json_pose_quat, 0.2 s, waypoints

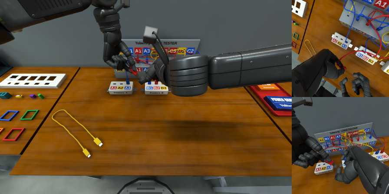R 525 9 166, 30 64 -71, 91 -42 0, 15, tips 17 26 107, 17 68 108, 7 44 74, -10 40 66, -21 39 60. L 544 53 184, -32 -62 -71, -25 -67 70, 0, tips 15 -38 124, 16 -57 125, 7 -45 63, -10 -43 56, -22 -42 51. Base. Head 0 36. Camera 200 0 426, 65 0 -76, 0 -100 0
{"right": {"position": [0.525, 0.009, 0.166], "rotation": [0.206, -0.778, -0.498, -0.323], "gripper": 0.015, "thumb": [0.017, 0.026, 0.107], "index": [0.017, 0.068, 0.108], "middle": [0.007, 0.044, 0.074], "ring": [-0.010, 0.040, 0.066], "little": [-0.021, 0.039, 0.060]}, "left": {"position": [0.544, 0.053, 0.184], "rotation": [0.365, 0.907, -0.181, -0.104], "gripper": 0.000, "thumb": [0.015, -0.038, 0.124], "index": [0.016, -0.057, 0.125], "middle": [0.007, -0.045, 0.063], "ring": [-0.010, -0.043, 0.056], "little": [-0.022, -0.042, 0.051]}, "base": [0.000, 0.000, 0.000], "head": [0.000, 0.627]}

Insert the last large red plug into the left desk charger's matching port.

{"right": {"position": [0.525, 0.007, 0.167], "rotation": [0.207, -0.776, -0.501, -0.322], "middle": [0.007, 0.044, 0.073]}, "left": {"position": [0.549, 0.060, 0.197], "rotation": [0.345, 0.909, -0.216, -0.095], "thumb": [0.016, -0.049, 0.120], "index": [0.018, -0.045, 0.121], "ring": [-0.011, -0.043, 0.056], "little": [-0.021, -0.042, 0.051]}, "head": [-0.003, 0.627]}
